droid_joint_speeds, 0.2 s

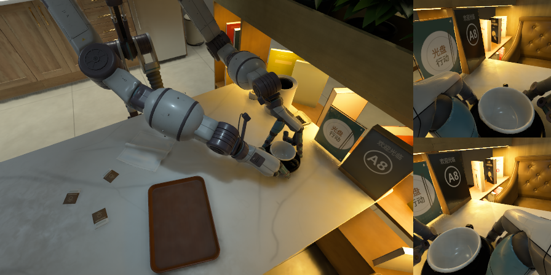R joints 78 -7 -80 34 82 -25 24, 849 317 18, -17 57 -81, 96 28 0, 73, tips 20 -8 153, 21 118 155, 9 54 83. L joints 34 27 -8 87 13 -56 63, 804 393 18, 33 -33 -89, -72 -70 -1, 77, tips 20 9 153, 20 -123 154, 8 -54 83. Torso joints 509. Camera 1170 -66 691, -62 24 -75, 41 91 -4

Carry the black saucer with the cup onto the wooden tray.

[0.02, 0.02, -0.02, 0.05, -0.04, -0.01, 0.08, 0.51, 0.000, 0.000, 0.000, 0.000, 0.000, 0.000, 0.000, -0.001, -0.008, 0.01, 0.00, 0.00, 0.02, 0.00, -0.03, 0.00, 0.48, 0.000, 0.000, 0.000, 0.000, 0.000, 0.000, -0.004, -0.001, -0.011, 0.000]
